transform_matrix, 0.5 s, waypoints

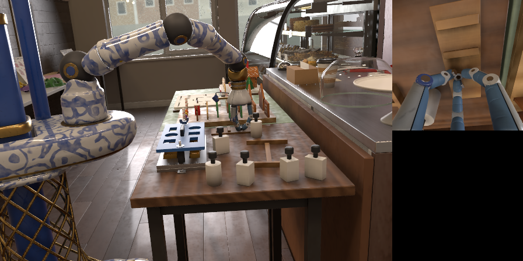R 623 -58 24, 0 -1 -100, 92 38 0, 13, tips 0 -14 147, 15 8 147, -11 6 147. Base. Camera -132 -1203 411, 42 86 -27, 89 -46 -7
matrix: -0.381 0.925 0.002 0.623 0.925 0.381 -0.009 -0.058 -0.009 -0.002 -1.000 0.024; gripper: 0.013; thumb: 0.000 -0.014 0.147; index: 0.015 0.008 0.147; middle: -0.011 0.006 0.147
base: 0.000 0.000 0.000

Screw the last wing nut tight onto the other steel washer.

matrix: -0.381 0.925 0.002 0.557 0.925 0.381 -0.009 -0.096 -0.009 -0.002 -1.000 0.076; gripper: 0.000; thumb: 0.000 -0.005 0.142; index: 0.002 0.000 0.140; middle: 0.000 0.000 0.140
